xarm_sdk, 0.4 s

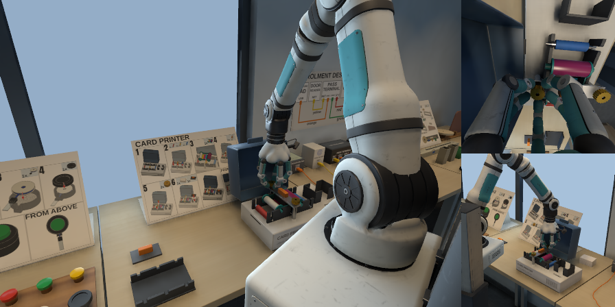R 426 -241 143, 0 0 -100, -39 92 0, 29, tips 0 -22 147, 22 -7 147, 13 18 147, -14 18 147, -22 -7 147. Base. Camera -18 434 567, 64 -67 -37, -72 -69 1
arm.set_servo_cartesian([425.5, -240.8, 143.0, 180.0, -0.3, -157.3])
arm.set_gripper_position(156)
arm.move_thumb(0.0, -22.2, 146.8)
arm.move_index(21.7, -7.2, 146.7)
arm.move_middle(13.2, 18.1, 147.0)
arm.move_ring(-13.7, 18.5, 146.9)
arm.move_little(-21.9, -6.8, 146.8)
base.move(0.0, 0.0, 0.0)

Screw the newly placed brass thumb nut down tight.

arm.set_servo_cartesian([425.4, -241.3, 142.6, 180.2, 0.0, -170.0])
arm.set_gripper_position(39)
arm.move_thumb(0.0, -19.4, 146.9)
arm.move_index(13.9, -4.4, 146.8)
arm.move_middle(8.8, 11.7, 147.0)
arm.move_ring(-11.1, 14.9, 146.4)
arm.move_little(-19.3, -6.3, 147.0)
base.move(0.1, 0.0, 0.0)
